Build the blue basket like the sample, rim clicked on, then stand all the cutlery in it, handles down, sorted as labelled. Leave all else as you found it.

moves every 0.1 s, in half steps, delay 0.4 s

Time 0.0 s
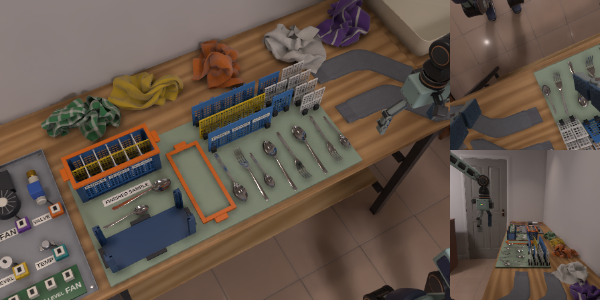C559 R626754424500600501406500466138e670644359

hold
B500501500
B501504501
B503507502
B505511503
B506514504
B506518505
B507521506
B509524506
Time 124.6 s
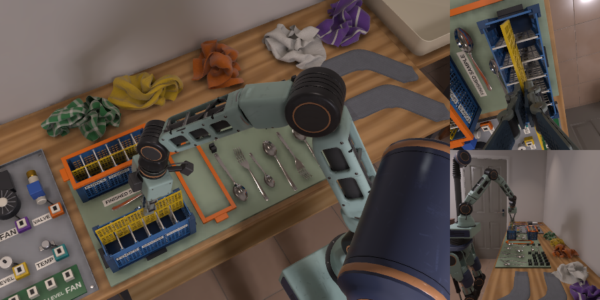C559 R460777372483598491548500412002e544659369

R500512500
R500510500
R500508500
hold
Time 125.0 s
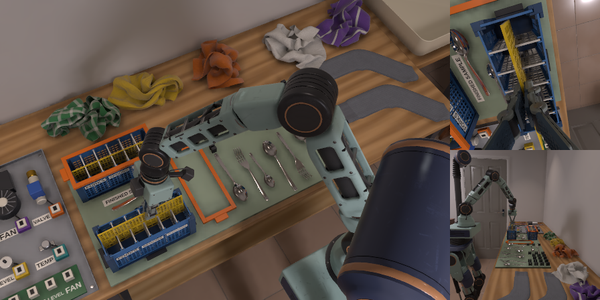C559 R460783372483598491548500413002e541661370

hold
hold
R500514500
R500530500
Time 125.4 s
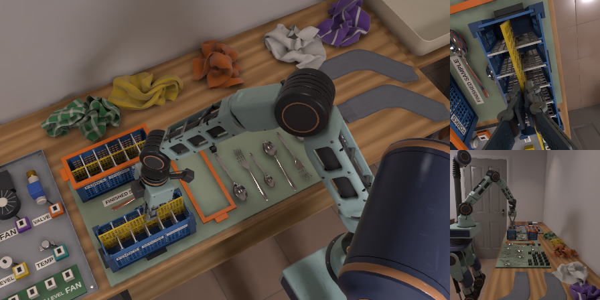C559 R460784372483598491548500412002e541662370

R500542500
R500542500
R500534500
R500520500
hold
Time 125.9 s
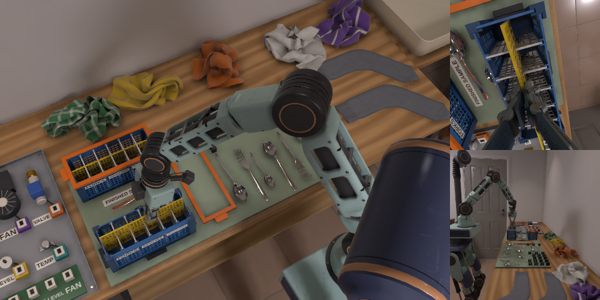C559 R460789372483598491548500412002e538664372

R503504500
hold
hold
R500502500501500499518
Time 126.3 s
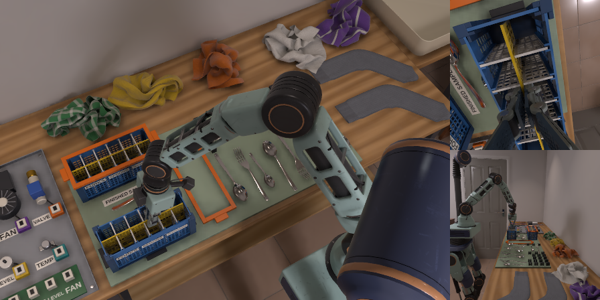C559 R460795372482598491548501412002e536667373

hold
hold
hold
R499496501
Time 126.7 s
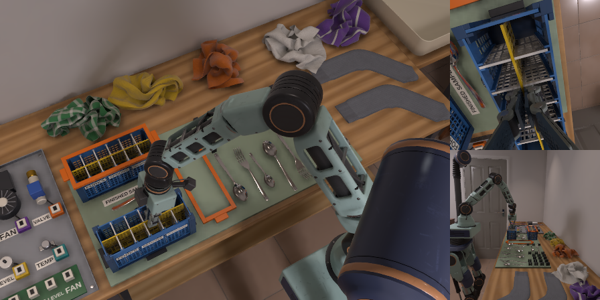C559 R460795372481598491548501412002e536666373

R499482501
R500466500
R501448499
R500442500
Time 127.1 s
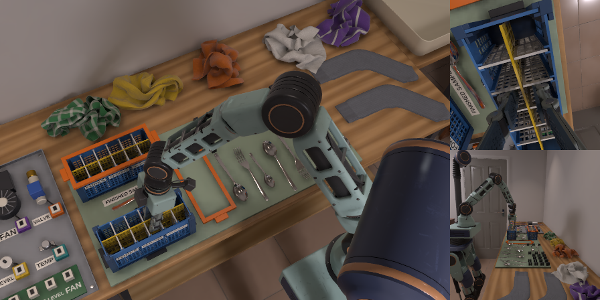C559 R460795372482598491548501412024e536666373

R500454500
R500472500
hold
hold
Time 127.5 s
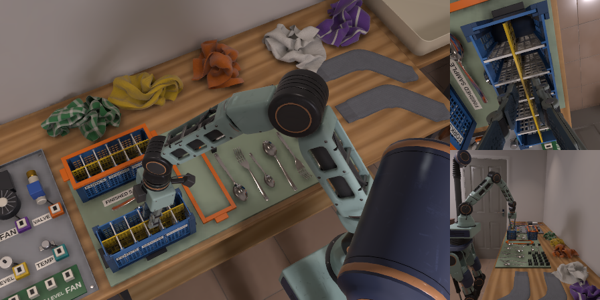C559 R460786372482598491548501412024e541662370

R500500500
hold
R501500501500500500540
R505500510500508497540
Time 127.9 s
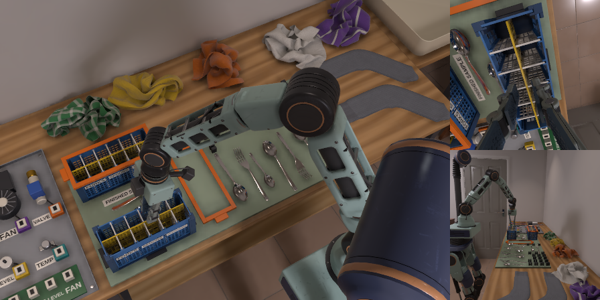C559 R460781372482598491548501412024e542661369

R514496520498522496540
R528494538498542496540
R541494556498558493540
R548496567498570490540
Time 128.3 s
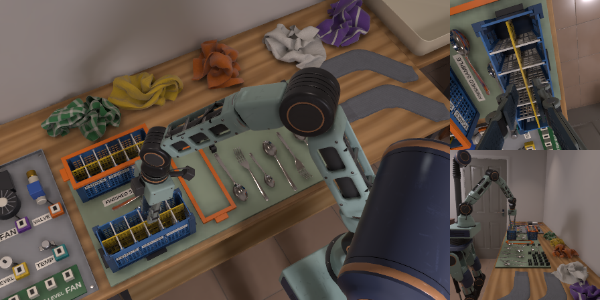C559 R460781372483598492546500411037e542660369

R551502572497578489540
R555510573497580489532
R555518573497578489500
R554528575498580487500
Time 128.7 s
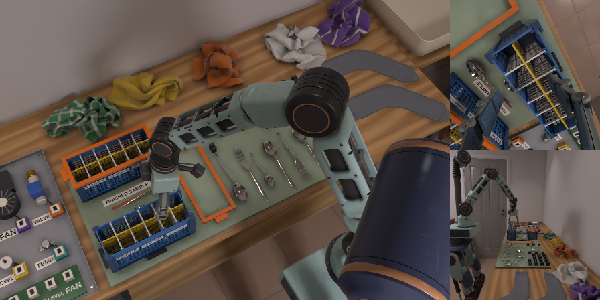C559 R468780383485599496508497400092e546657367

R551534572499576489500
R549538565498570490500
R544540558500564492500
R531546544498548493500
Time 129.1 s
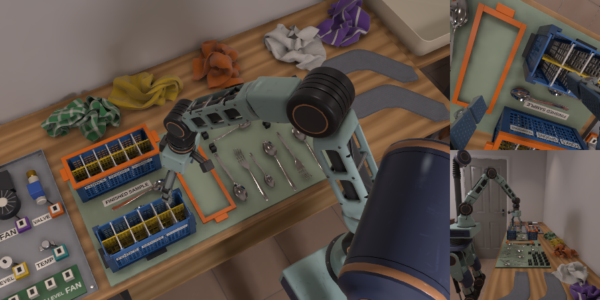C559 R480784400492600500449496414124e545658368

R518546524498528496500
R511538512501512499500
R503524505
R500512500
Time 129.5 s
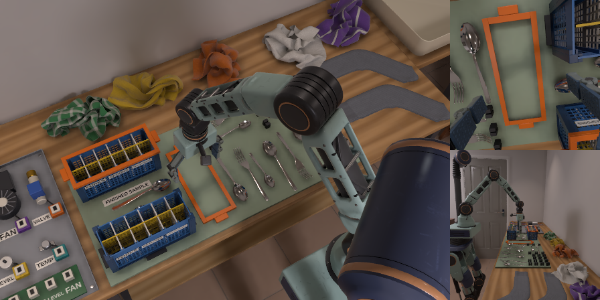C559 R489793412499600500415499447124e540663372

hold
hold
hold
R499512499
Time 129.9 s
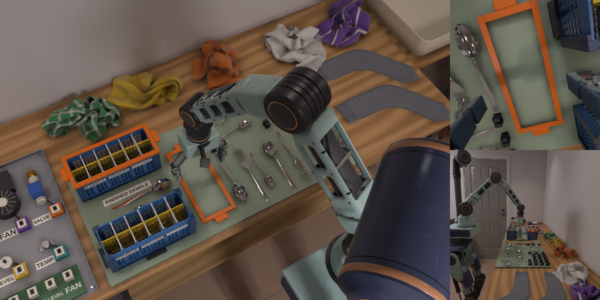C559 R491799414499600500412500452124e538666374

R499526499
R499544499
R499556499
R499558499
R497550500500500500500
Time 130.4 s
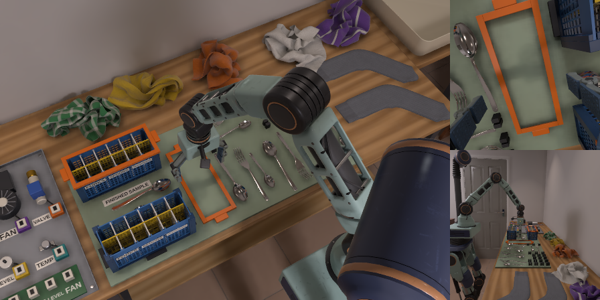C559 R490801413499600501413500451124e537667375

R499536501
R500522500
R501510499
hold
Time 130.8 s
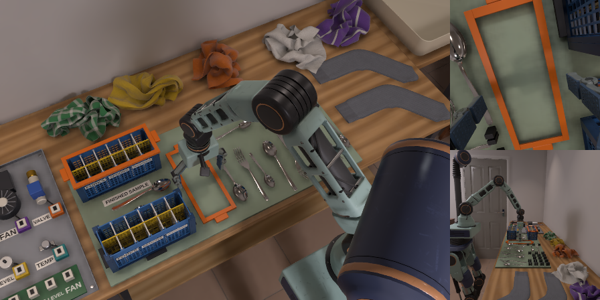C559 R490812413500600500413500451124e532674379

hold
hold
R500500500500500500460
R500500500500500500460
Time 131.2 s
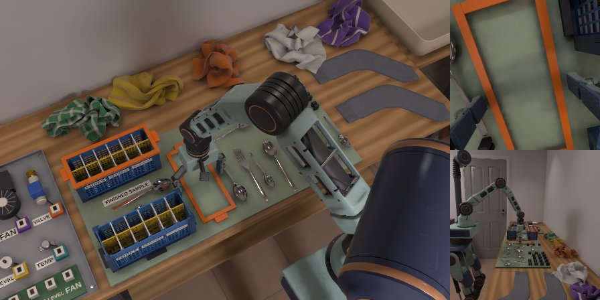C559 R490816413499600500413500451124e531676380

R500500500500500500460
R500500500500500500460
R500500500500500500490
R500500500500500500490
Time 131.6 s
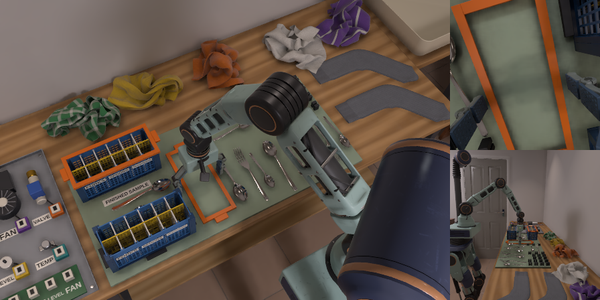C559 R490816413499600500413500451113e531676380

R500492500500500500490
R500476500
R500454500
R500434500
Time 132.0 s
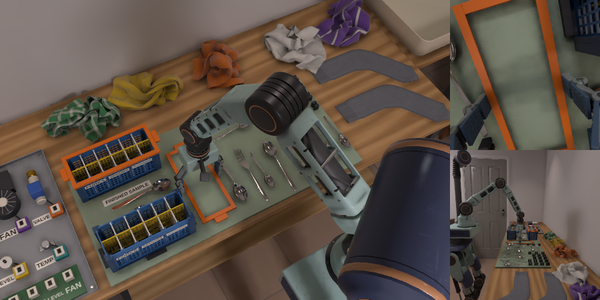C559 R490816413499600500413500451108e531676380

R499420501
R499416501
R497418497499498499500
R494422492499494499500
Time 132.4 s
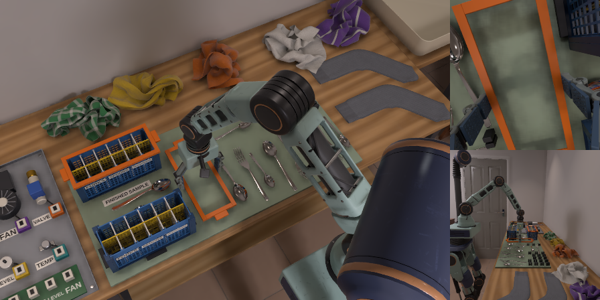C559 R490807413499600501413500451108e534670377

R480436477500476500500
R463464451500452500500
R448488432500432500500
R444498425501426499500
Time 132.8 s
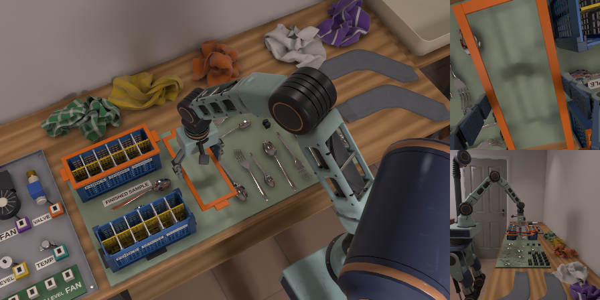C559 R489789412499600500414500450108e541662371

R441498423500422500500
R439498421499420501500
R442500421499422501500
R442500421500424500500
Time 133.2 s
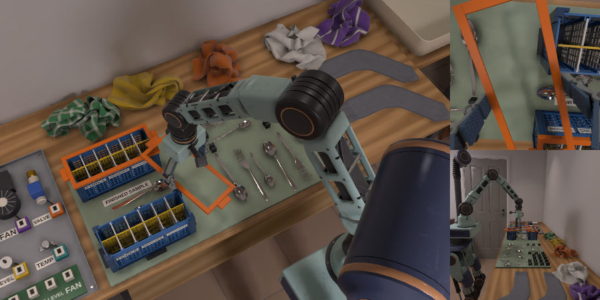C559 R480784400500600501445501417108e541660367

R442498424500426500500
R447500431500432500500
R456504444499444501500
R468512458499458501500
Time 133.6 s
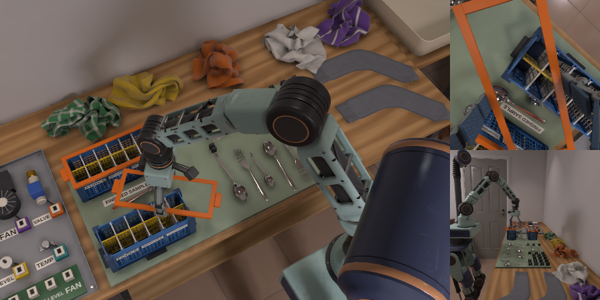C559 R466784382499600501502501400108e536663365

R479518473499474501500
R492522488
R499516499
R501508501500500500500
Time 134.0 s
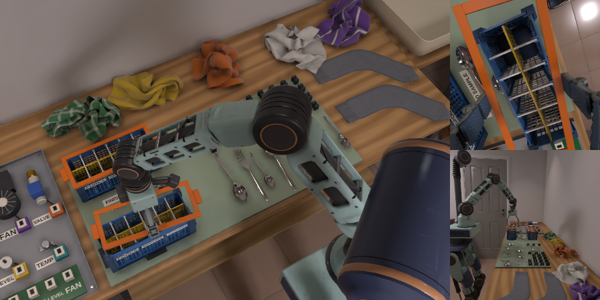C559 R457785370499600501544501410108e530667364

hold
hold
R500502503
R499506504
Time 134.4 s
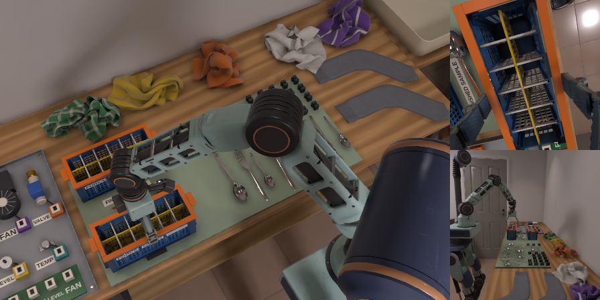C559 R456788368499600500548501412108e528669364

R497508503
R499508501
R500508500
R500508500
R500508500
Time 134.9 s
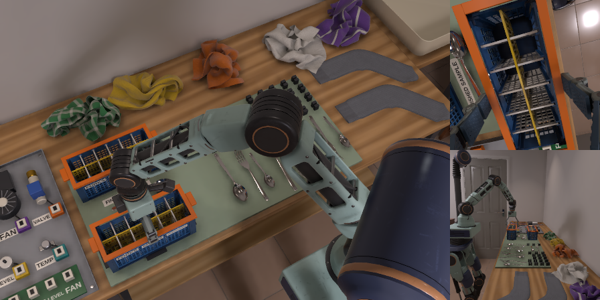C559 R455789369499600500548501412108e528669365

R500508500
R501506501
hold
hold
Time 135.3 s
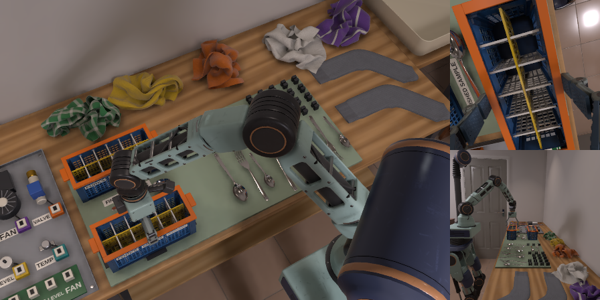C559 R455791369499600500548501412108e527670365

R500506500
R500512500
R500516500
R500522500
R500526500
R500528500
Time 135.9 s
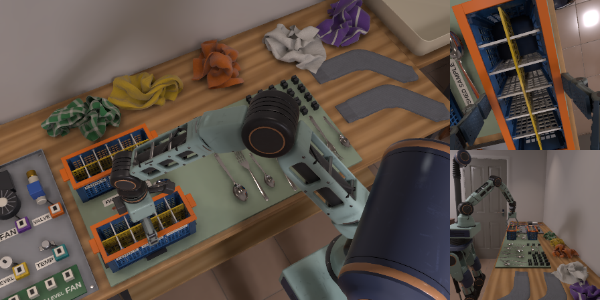C559 R455792369499600500548501412108e526671365

R499530501
hold
R499532501
hold
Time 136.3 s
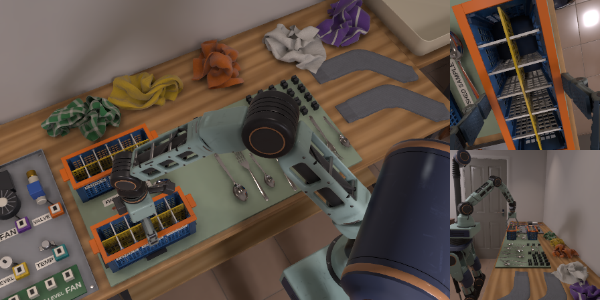C559 R455792369499600500548501412108e526671365

hold
R499522501
R499514501
R499508501
R499500501
R499496501
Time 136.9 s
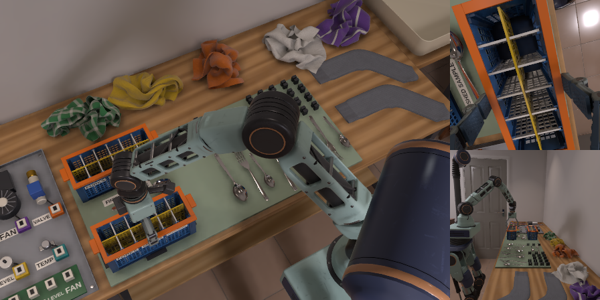C559 R455792369499600500548501412108e526671365

R499492501
hold
hold
hold
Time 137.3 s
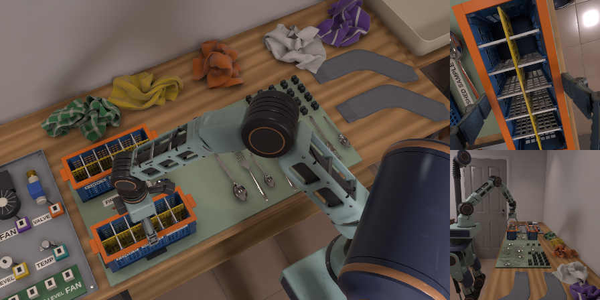C559 R455792369499600500548500412108e527671365

hold
hold
R500500500
R500502500
R500504500
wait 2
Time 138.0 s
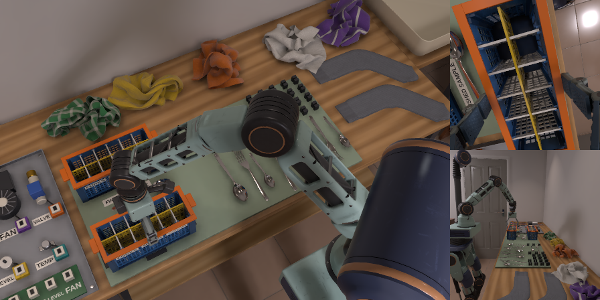C559 R455791369500600500548500412108e527670365

R500502503500498500515
hold
R500500500500500500500
hold
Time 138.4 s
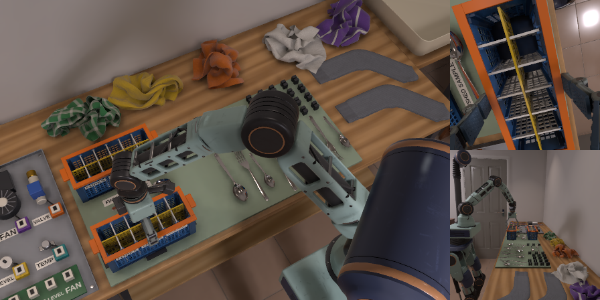C559 R455792368499600500548501412108e527671365

R501492499
R500476500
R500458500
R500444500
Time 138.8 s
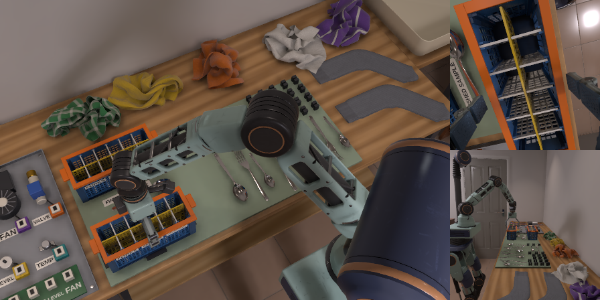C559 R455792369499600500549501413123e527671365

R500446500
R500460500
R500482500
R500494500
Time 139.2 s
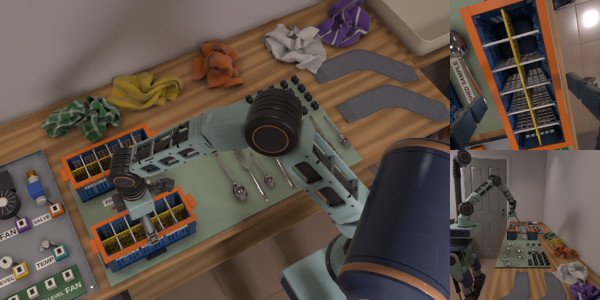C559 R455785369499600500549501413123e530667364

hold
R499500499
hold
R500500500
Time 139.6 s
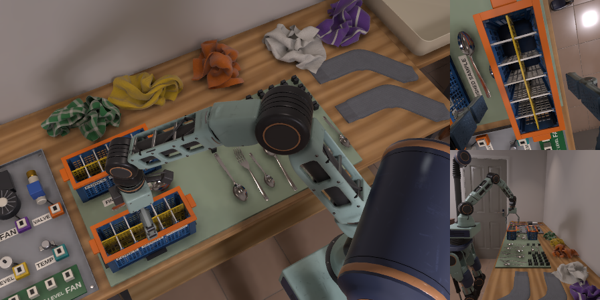C559 R455778369499600500549501413123e532665363

hold
R497492503499500501460
R493480507497500503460
R487456518490502505460
R479430529485502508460
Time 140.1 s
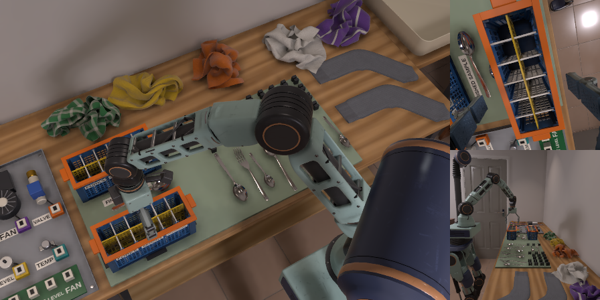C559 R455778369499600500549501413123e532665363

R467444543477504511460
R452492559467506516460
R448552564464504516460
R459594552472504513460
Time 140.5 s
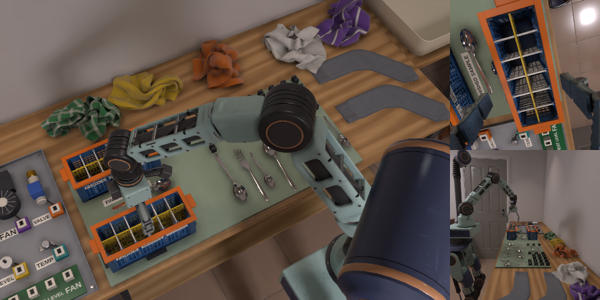C559 R453771371496600495548498412096e535664366

R473608533482504511471
R480606522486502509500
R487590518490502508500
R493576507495502503500
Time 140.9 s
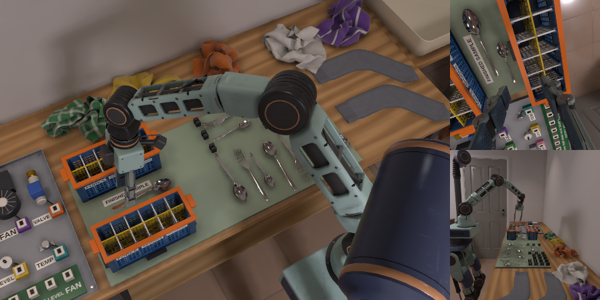C559 R444773384486595474546483413038e532677383

R499554501
R500532497499500501500
R503518497
hold
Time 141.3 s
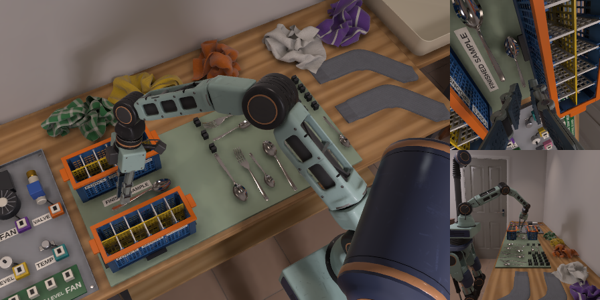C559 R440794388481592465546477414016e528692392

hold
hold
R503514497
R504530493
